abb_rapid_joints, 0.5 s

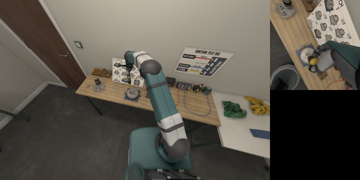R joints -22 53 65 62 13, 608 242 278, -59 -9 -81, 80 13 -59, 33, tips 14 22 123, 24 69 125, 7 72 125. Torso joints 833. Base. Head 1 54. Camera 14 175 925, 59 1 -81, 2 -100 0
MoveAbsJ [-21.6,52.5,64.7,62.0,12.8], vmax, fine, tool0;
g_MoveTo 33.5;
Set_thumb [14.5,22.0,123.2];
Set_index [23.8,69.1,124.7];
Set_middle [6.7,71.9,125.5];
Set_torso [832.7];
Set_base [0.0,0.0,0.0];
Set_head [1.0,54.0];

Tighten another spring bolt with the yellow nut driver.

MoveAbsJ [-20.0,46.4,76.5,57.2,72.7], vmax, fine, tool0;
g_MoveTo 18.9;
Set_thumb [15.4,32.7,121.4];
Set_index [22.7,63.0,123.4];
Set_middle [6.4,61.2,122.4];
Set_base [-0.2,0.0,0.0];
Set_head [0.8,53.9];
